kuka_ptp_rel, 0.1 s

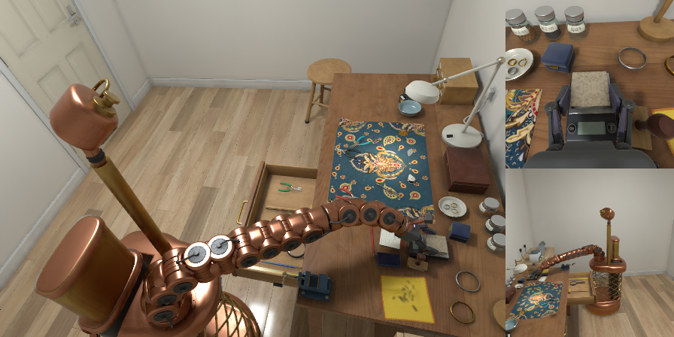R joints -33 30 0 0 -39 15 -131, 902 386 163, 82 0 -57, 0 -100 0, 64. Torso joints 462. Camera 587 -269 1256, -27 61 -74, 96 25 -15

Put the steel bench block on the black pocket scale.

PTP_REL {A1 0.43, A2 0.20, A3 -0.29, A4 -0.31, A5 0.38, A6 0.23, A7 -0.66}
GRIP(75.7)
